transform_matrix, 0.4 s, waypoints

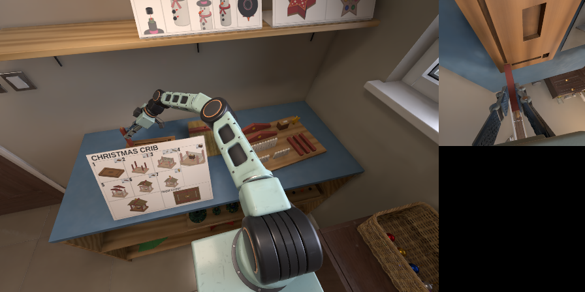R 690 413 118, 6 76 -65, -100 8 0, 17. Base. Head -14 51. Camera -6 117 769, 61 -15 -78, -24 -97 0
matrix: -0.052 -0.997 0.058 0.690 -0.644 0.078 0.761 0.413 -0.763 0.002 -0.646 0.118; gripper: 0.017
base: 0.000 0.000 0.000
head: -0.244 0.894

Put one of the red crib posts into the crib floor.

matrix: -0.052 -0.997 0.059 0.690 -0.644 0.078 0.761 0.413 -0.763 0.001 -0.646 0.108; gripper: 0.000
head: -0.243 0.891
